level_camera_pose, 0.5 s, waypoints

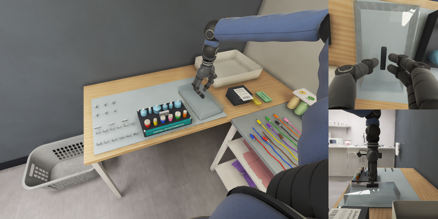R 236 642 773, 0 100 -1, -92 0 -40, 21, tips 0 -22 177, 15 21 178, -15 21 178. Camera 758, 0 73 68, 100 0 0
R559660443500600499408500460021t500500500i500500500m500500500

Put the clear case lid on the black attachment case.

R559663443500600500409500460025t500498500i500502500m500502500
